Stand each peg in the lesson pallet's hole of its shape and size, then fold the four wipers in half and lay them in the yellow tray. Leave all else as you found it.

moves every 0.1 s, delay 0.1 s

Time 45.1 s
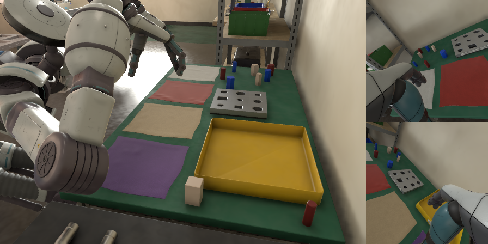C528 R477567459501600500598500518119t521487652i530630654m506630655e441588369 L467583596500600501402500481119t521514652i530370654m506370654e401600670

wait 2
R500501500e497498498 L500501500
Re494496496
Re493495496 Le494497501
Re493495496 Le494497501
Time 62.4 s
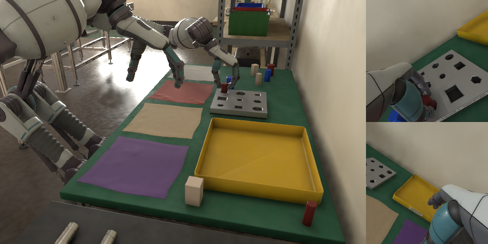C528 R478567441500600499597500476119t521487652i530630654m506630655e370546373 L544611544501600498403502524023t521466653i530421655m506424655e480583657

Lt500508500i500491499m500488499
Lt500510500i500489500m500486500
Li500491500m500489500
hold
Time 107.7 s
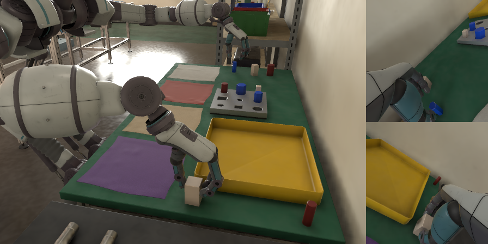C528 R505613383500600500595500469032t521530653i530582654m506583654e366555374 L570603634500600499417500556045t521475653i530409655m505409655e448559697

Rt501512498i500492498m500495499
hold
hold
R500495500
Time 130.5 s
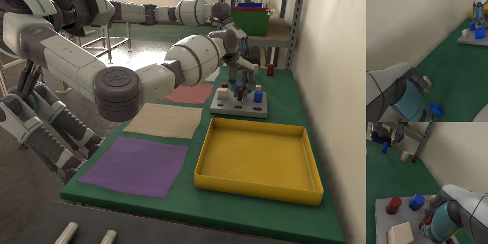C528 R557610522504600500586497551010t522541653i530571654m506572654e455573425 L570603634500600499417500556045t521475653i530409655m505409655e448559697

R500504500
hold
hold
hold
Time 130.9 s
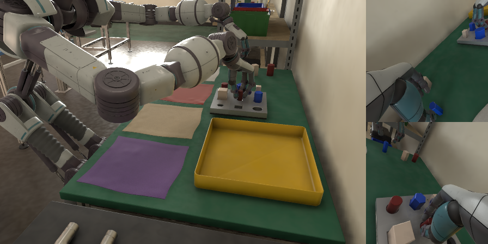C528 R557611522504600500586497551010t522541653i530571654m506572654e455573425 L570603634500600499417500556045t521475653i530409655m505409655e448559697

Rt502509498i499495499m500497499
Rt501503499i500498499m500499499
Rt500499500i500500499m500501500
Ri500501500
Rt500499500i500501500m500501500
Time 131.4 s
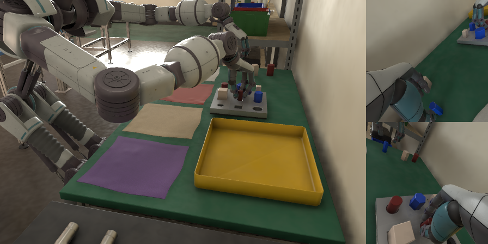C528 R557611522504600500586497551012t522540653i530572654m506573654e455573425 L570603634500600499417500556045t521475653i530409655m505409655e448559697

Rt500499500i500501500m500501500
Rt500497500i500503500m500503500
Rt500493500i500509500m500508500
Rt500492500i500512500m500511500
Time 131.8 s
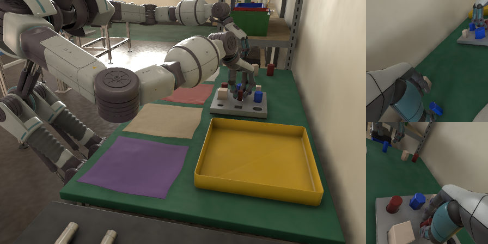C528 R557611522504600500586497551017t522538653i530574654m506575654e455573425 L570603634500600499417500556045t521475653i530409655m505409655e448559697

Rt499495500i500509500m500508500
Ri500504500
hold
hold
hold
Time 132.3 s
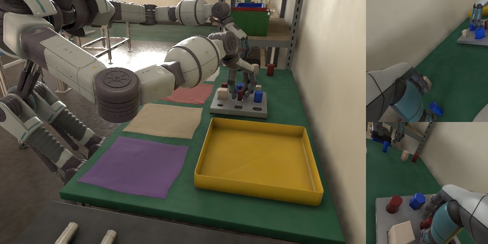C528 R557611522504600500586497551033t521532653i530584654m506585655e455573425 L570603634500600499417500556045t521475653i530409655m505409655e448559697

R500494500e500501500
R500488500
R500480500
R499473499
R496467495
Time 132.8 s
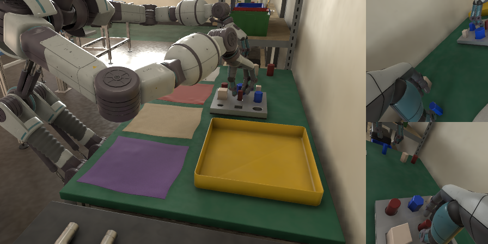C528 R557605522504600500586497551033t521532653i530584654m506585655e456570425 L570603634500600499417500556045t521475653i530409655m505409655e448559697

R490465490
R481470481500503500500
R472478472500507500500
R467486466500509501500
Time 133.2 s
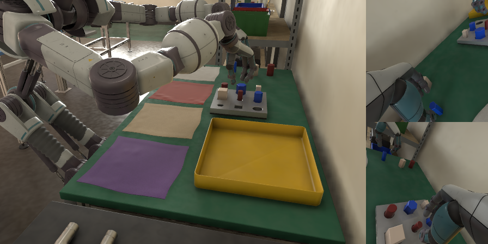C528 R551592516504600500588496548033t521532653i530584654m506585655e451565417 L570603634500600499417500556045t521475653i530409655m505409655e448559697

R465490465501510502500
R465492465500510502500
R465492466500510501500
R466491466500510501500
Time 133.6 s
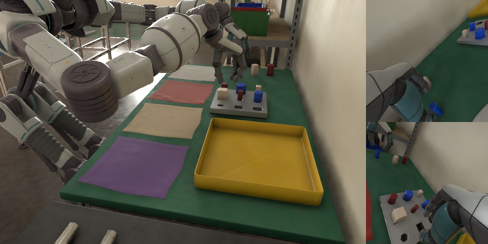C528 R536588502504600500594496535033t521532653i530584654m506585655e438563403 L570603634500600499417500556045t521475653i530409655m505409655e448559697

R465492465500510502500
R465491465500510502500
R465492465500510502500
R465492465500509502500
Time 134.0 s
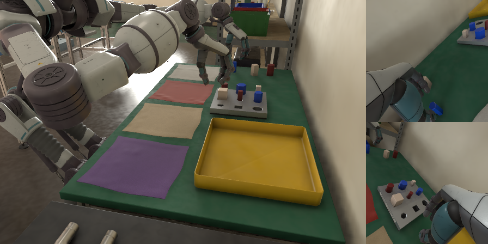C528 R522584487503600501598497521033t521532653i530584654m506585655e424561392 L570603634500600499417500556045t521475653i530409655m505409655e448559697

R466491465500509502500
R466491465499510501500
R465492465499510501500
R465492465500510502500
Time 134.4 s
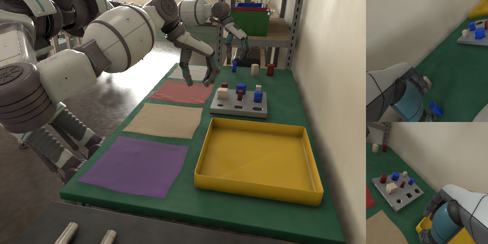C528 R507580473503600500600497507033t521532653i530584654m506585655e407557383 L570603634500600499417500556045t521475653i530409655m505409655e448559697

R465492465500510502500
R466491465500510501500
R466491465500510501500
R467492467500510502500
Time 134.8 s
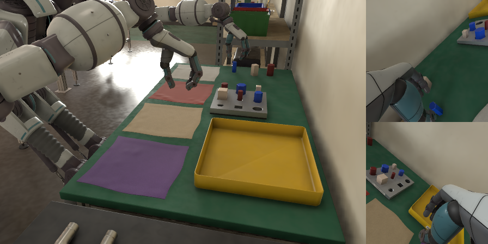C528 R493577458502600500600498493033t521532653i530584654m506585655e387551376 L570603634500600499417500556045t521475653i530409655m505409655e448559697

R470493470500509502500
R475494475500507501500
R479495479500506501500
R484496484500505501500
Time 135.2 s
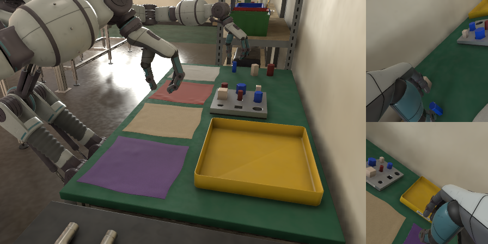C528 R481574447501600500598499481033t521532653i530584654m506585655e371546373 L570603634500600499417500556045t521475653i530409655m505409655e448559697

R489497489500503501500
R495498494
hold
hold
